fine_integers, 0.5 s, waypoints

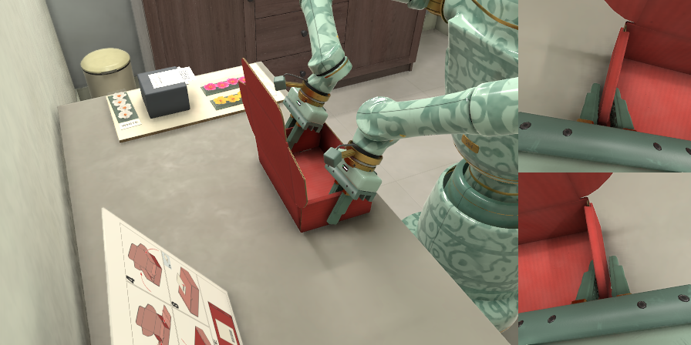R 609 -119 35, 48 -3 -88, 0 -100 3, 15. L 616 119 27, 45 7 -89, 1 -100 -8, 15. Base. Camera 966 678 703, -26 -71 -66, -93 36 -3
60923,-11867,3524,30161,166,7655,1531,61640,11943,2692,-29816,97,-7134,1540,0,0,0

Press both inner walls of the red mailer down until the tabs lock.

62082,-12058,1810,29745,372,7437,1510,61690,12076,595,-29688,146,-7406,1477,4,0,-4
